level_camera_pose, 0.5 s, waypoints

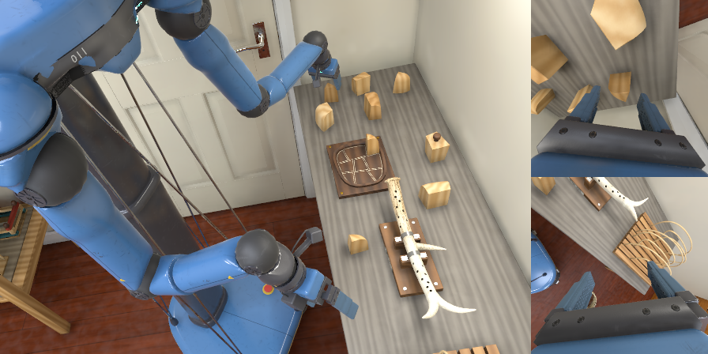R -13 847 347, 50 86 -10, 73 -49 -47, 94. L 51 1031 1233, 15 96 25, -90 3 44, 66. Base. Camera 1130, -13 77 62, 99 17 0
R497712337550586490573451453094 L513758558515596525410503544066 B500500500

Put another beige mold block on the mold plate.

L516774563515596525410503544059
